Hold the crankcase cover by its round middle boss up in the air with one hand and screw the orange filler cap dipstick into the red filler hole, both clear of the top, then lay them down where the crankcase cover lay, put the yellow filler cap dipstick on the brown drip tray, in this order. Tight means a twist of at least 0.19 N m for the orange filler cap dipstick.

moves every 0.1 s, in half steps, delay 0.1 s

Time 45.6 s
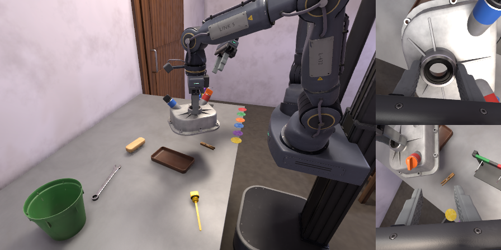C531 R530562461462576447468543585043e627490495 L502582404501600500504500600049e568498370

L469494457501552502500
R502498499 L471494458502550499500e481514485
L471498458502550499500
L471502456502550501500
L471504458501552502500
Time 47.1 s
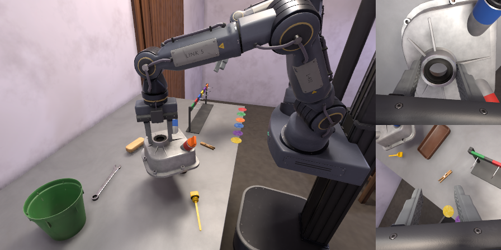C531 R531562462463577448468543585043e627490495 L475593369501600501600499505049e549514359

L471528458502550499500
L471530456500552500500
L471530458500550500500
L472532460502550499500
L474532462502548499500
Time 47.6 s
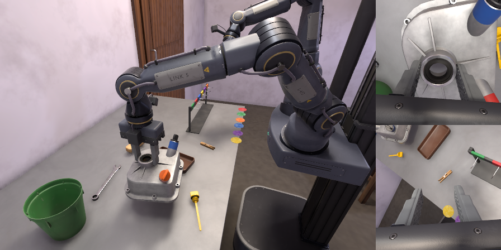C531 R531562462463577448468543585043e627490495 L466603357502600501590499457049e541526354

L477536465500542500500
L482542474500532500500
L489544484500520500500
L498546492500510500500
L501536498500504500500
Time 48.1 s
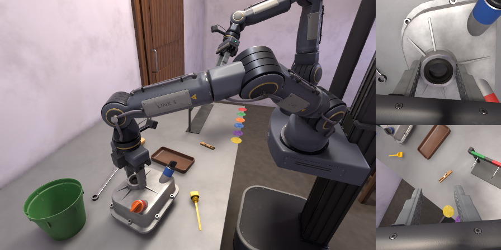C531 R531562462463577448468543585043e627490495 L460616349502600502573500432049e535537351

L504524501
L504510501
L504502501
L502504501499500498521
hold
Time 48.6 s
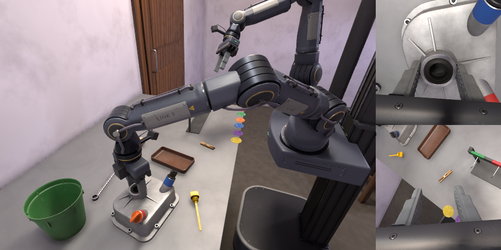C531 R531561462463576448468543585043e627490495 L461621349502600502572500431049e534539351

hold
hold
hold
hold
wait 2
L502484501
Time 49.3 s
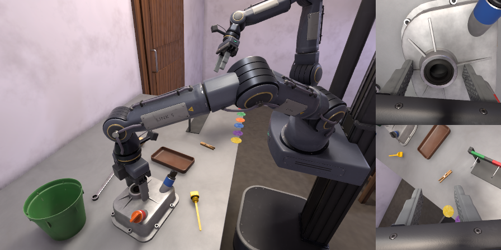C531 R531562462463577448468543585043e627490495 L460622349503600502572499431070e534540352

L502468501
L507442502499498502500
L515424502499494502465
L538426502500480500500
L565440502500464500500e557430488
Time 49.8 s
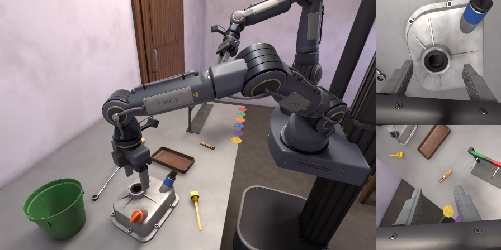C531 R531562462463577448468543585043e627490495 L464607349502600501577499436070e539530352

L588466502498450501500e573424485
L601490502498442501500
L603522504498442501500
L599544503498444501500
L590562503500448500500
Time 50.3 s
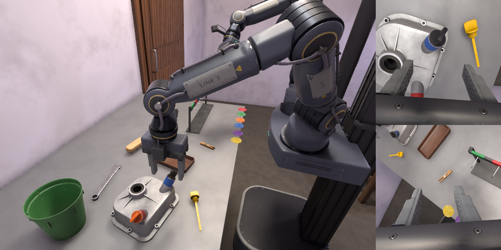C531 R531561462463577448468543585043e627490495 L489608350500600500598500481070e558512350

L580568504501454502500
L565562502501462502500
L552550502500470500500
L528526502500484500500
hold
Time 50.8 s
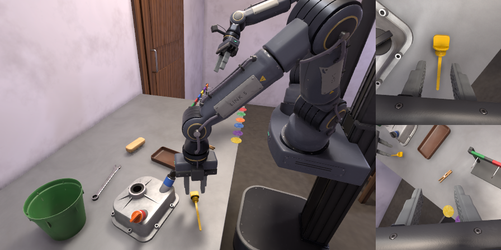C531 R531561462463577448468543585043e627490495 L504623350499600500599501513035e561510350

hold
L502496499
L502500499
L502510501
L502522501
L501536502498500499500
